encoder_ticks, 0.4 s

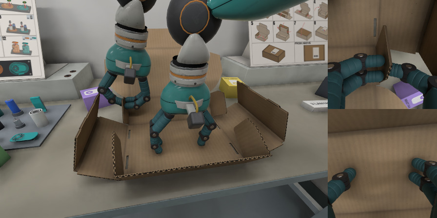R joints 93 36 -96 97 86 -66 -16, 419 -38 19, 0 1 -100, -12 99 1, 81, tips 0 -49 146, 12 50 147, -12 48 147. L joints 92 35 -87 84 81 -86 -11, 498 97 67, 7 23 -97, -17 96 22, 0, tips 0 12 130, 12 -5 131, -12 -5 130. Torso joints 479. Base. Head 0 33. Camera 196 0 253, 84 0 -55, 0 -100 0
3103,2453,957,3150,3025,1300,1871,81,0,-49,146,12,50,147,-12,48,147,3095,2444,1059,3008,2970,1074,1923,0,0,12,130,12,-5,131,-12,-5,130,479,0,0,2048,2048,2425

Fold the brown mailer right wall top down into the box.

3108,2449,938,3144,3024,1314,1875,77,0,-47,146,12,46,148,-12,46,147,3102,2475,1034,3113,2913,1105,2023,0,0,4,125,12,2,126,-12,1,127,477,0,0,2048,2048,2425
